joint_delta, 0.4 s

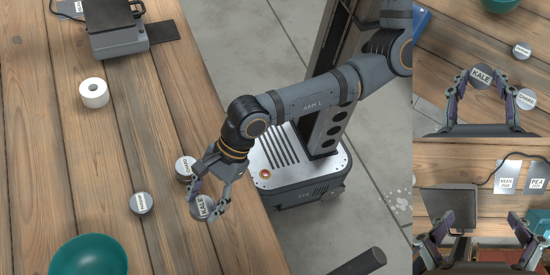R joints 49 0 48 0 -96 0, 641 -215 165, 0 0 -100, 0 -100 0, 106. L joints 1 37 84 23 -59 -151, 527 493 81, 44 24 -86, 47 -88 0, 54. Torso joints 889. Camera 661 896 940, -18 -54 -82, -96 29 2

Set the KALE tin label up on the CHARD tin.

R501500498499501500500 L429488634469449543488
